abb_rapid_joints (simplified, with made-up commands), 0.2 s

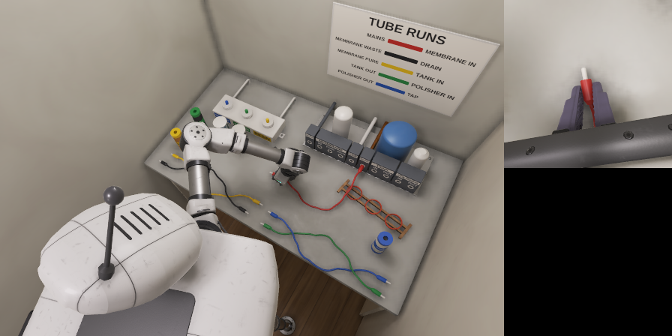R joints -26 98 116 115 104 90 -159, 659 -89 835, 17 45 -88, 93 -37 -1, 14. Torso joints 678. Base. Camera 105 -271 1993, 43 22 -87, 20 -97 -15
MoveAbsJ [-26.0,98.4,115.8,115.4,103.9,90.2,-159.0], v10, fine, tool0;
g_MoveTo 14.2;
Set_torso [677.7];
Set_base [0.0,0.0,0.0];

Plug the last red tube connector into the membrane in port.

g_MoveTo 0.0;
Set_base [-0.1,0.1,0.0];
